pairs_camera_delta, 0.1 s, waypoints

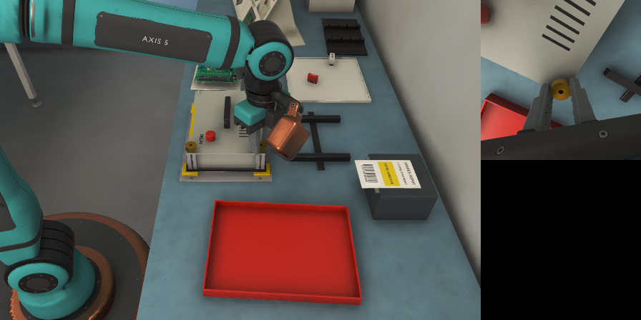R 44 -33 878, 0 71 71, 75 -46 46, 23. Camera 671, 0 -71 -70

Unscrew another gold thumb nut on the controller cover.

position x=+1 y=+0 z=+0 rotation rx=-0.1 ry=-33.1 rz=-32.8 grip=-23
